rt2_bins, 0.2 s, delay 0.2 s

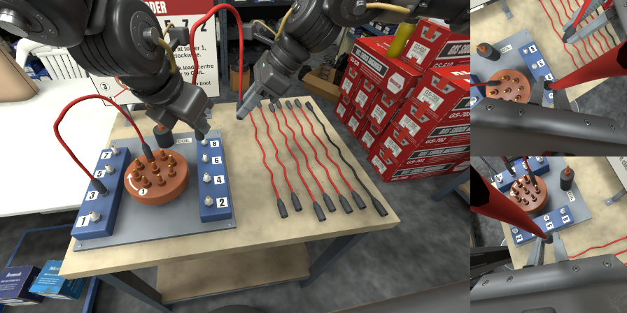R 530 -107 225, 10 54 -83, 98 -20 -1, 18. L 463 -4 247, 35 -32 -88, -69 -73 -1, 18. Base. Head -10 48. Camera 128 -15 513, 66 -12 -74, -18 -98 0

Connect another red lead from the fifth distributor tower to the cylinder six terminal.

0 130 155 112 128 128 128 255 138 155 118 124 125 141 254 128 128 128 128 128
